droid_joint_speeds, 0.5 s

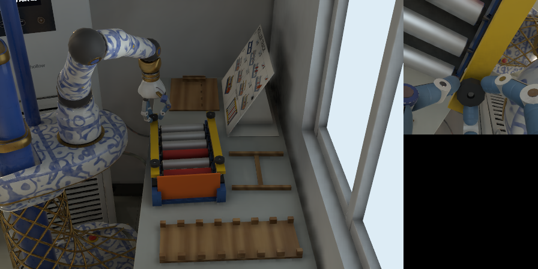R joints -80 -44 -75 144 -50 61 -112, 303 -66 117, 1 0 -100, -88 48 -1, 28, tips 0 -22 146, 19 11 146, -19 11 146. Torso joints 492. Base. Camera -302 -1437 1071, 41 71 -57, 87 -50 0

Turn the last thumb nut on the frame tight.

[0.16, 0.41, -0.05, -0.01, 0.33, -0.31, 1.03, 0.93, 0.000, 0.021, -0.011, -0.023, -0.013, -0.016, 0.021, -0.014, -0.015, 0.000, 0.000, 0.000, 0.000]
